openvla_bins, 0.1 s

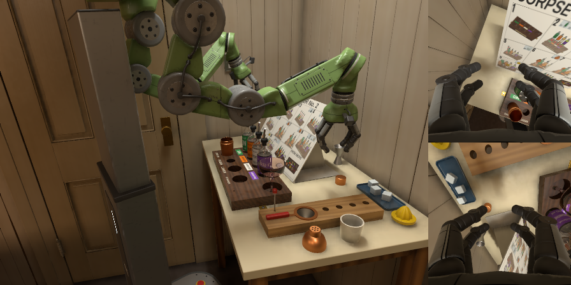R 382 10 873, 8 87 48, -99 4 10, 42, tips 19 -29 146, 18 29 147, -18 28 147, -18 -28 147. L 163 -227 1270, 44 74 50, 47 29 -84, 65, tips 18 40 147, 18 -41 147, -18 -40 147, -18 40 147. Base. Camera 529, -7 -93 -36

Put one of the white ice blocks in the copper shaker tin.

126 135 119 124 149 137 84 128 128 128 128 128 128 128 128 128 128 128 128 128 128 128 128 128 128 131 128 128 128 128 128 128 128 128 128 128 128 128 128 128 128
